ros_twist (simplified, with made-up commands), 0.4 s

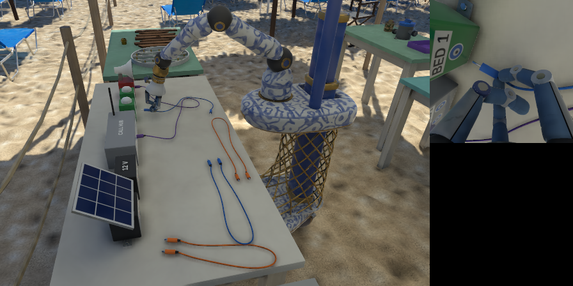R 632 -124 37, 30 -1 -95, -95 3 -30, 13, tips 0 29 102, 7 0 137, -7 0 137. Base. Camera 656 1270 735, -20 -82 -54, -97 23 1

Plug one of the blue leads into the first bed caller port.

twist: {linear: {x: 0.016, y: 0.001, z: 0.002}, angular: {x: -0.01, y: -0.01, z: 0.00}}
gripper: {position: 0.013}
thumb: {thumb_x: 0.000, thumb_y: 0.000, thumb_z: 0.000}
index: {index_x: 0.000, index_y: 0.000, index_z: 0.000}
middle: {middle_x: 0.000, middle_y: 0.000, middle_z: 0.000}
cmd_vel: {linear: {x: 0.000, y: 0.000}, angular: {z: 0.000}}
